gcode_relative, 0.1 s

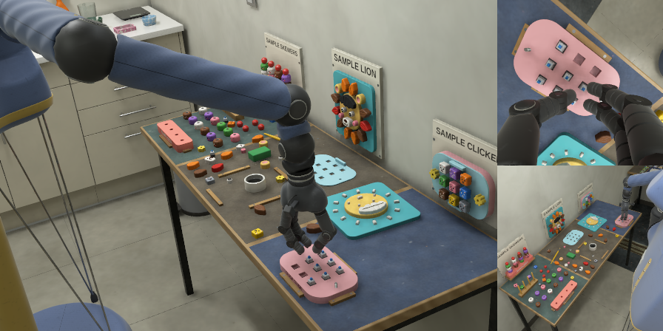R 305 -1003 868, 5 -1 -100, -22 97 -2, 13, tips 0 -18 176, 15 20 178, -15 16 178. Base. Camera -620 -1880 1735, 59 67 -45, 71 -70 -11

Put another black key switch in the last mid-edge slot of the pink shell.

G91 G1 X5.2 Y12.0 Z6.7 A0.0 B0.2 C1.9 S13.4
M100 (thumb) 0.0 -0.8 1.0
